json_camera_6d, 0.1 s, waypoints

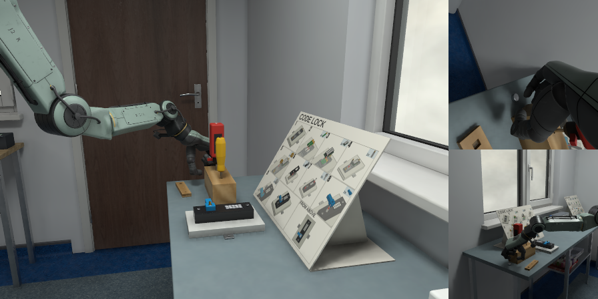R -61 87 1181, 23 97 1, 75 -19 63, 17, tips 23 31 129, 23 81 131, 8 52 89, -13 48 79. Base. Camera 398, -1 -97 -24
{"arm": {"position": [-0.061, 0.087, 1.181], "rotation": [-0.619, 0.137, 0.773, 0.750, -0.185, 0.634], "gripper": 0.017, "thumb": [0.023, 0.031, 0.129], "index": [0.023, 0.081, 0.131], "middle": [0.008, 0.052, 0.089], "ring": [-0.013, 0.048, 0.079]}, "base": [0.000, 0.000, 0.000]}

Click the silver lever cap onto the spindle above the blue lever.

{"arm": {"position": [-0.058, 0.089, 1.183], "rotation": [-0.619, 0.137, 0.773, 0.750, -0.188, 0.634], "gripper": 0.015, "thumb": [0.022, 0.033, 0.129], "index": [0.023, 0.079, 0.131], "middle": [0.008, 0.053, 0.089], "ring": [-0.013, 0.048, 0.079]}, "base": [0.000, 0.000, 0.000]}
